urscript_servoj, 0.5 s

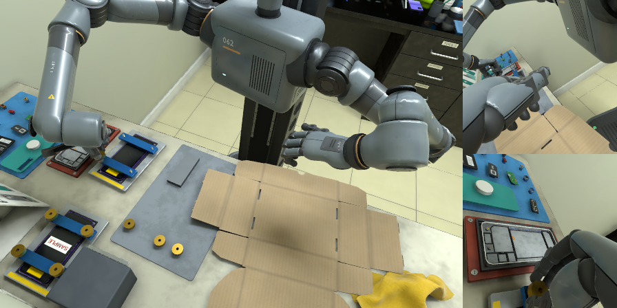R joints 98 54 -105 81 -80 105 -19, 524 -222 872, -1 0 -100, -52 -86 0, 17, tips 16 30 123, 25 62 124, 6 64 124, -13 42 57. L joints -12 68 45 134 137 -103 -30, 297 287 1003, -20 -11 -97, -12 99 -9, 0, tips 67 -95 79, 27 -81 105, 6 -85 111, -16 -79 106. Torso joints 546. Camera 755 349 1516, -55 -33 -77, -57 82 5
servoj([1.7180, 0.9461, -1.8320, 1.4141, -1.3981, 1.8410, -0.3387]) # right
rq_move(210) # right
set_thumb([0.016, 0.030, 0.123]) # right
set_index([0.025, 0.062, 0.124]) # right
set_middle([0.006, 0.064, 0.124]) # right
set_ring([-0.013, 0.042, 0.057]) # right
servoj([-0.2129, 1.1783, 0.7919, 2.3351, 2.3831, -1.8027, -0.5241]) # left
rq_move(255) # left
set_thumb([0.067, -0.095, 0.079]) # left
set_index([0.027, -0.081, 0.105]) # left
set_middle([0.006, -0.085, 0.111]) # left
set_ring([-0.016, -0.079, 0.106]) # left
set_torso([0.546])

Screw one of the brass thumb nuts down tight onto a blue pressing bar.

servoj([1.6018, 0.9986, -1.8546, 1.1744, -0.8407, 1.7894, 0.4922]) # right
rq_move(250) # right
set_thumb([0.019, 0.049, 0.117]) # right
set_index([0.024, 0.053, 0.121]) # right
set_middle([0.006, 0.055, 0.121]) # right
servoj([-0.2128, 1.1780, 0.7952, 2.3352, 2.3866, -1.8041, -0.5220]) # left
set_index([0.028, -0.081, 0.105]) # left
set_ring([-0.016, -0.079, 0.105]) # left
set_torso([0.545])
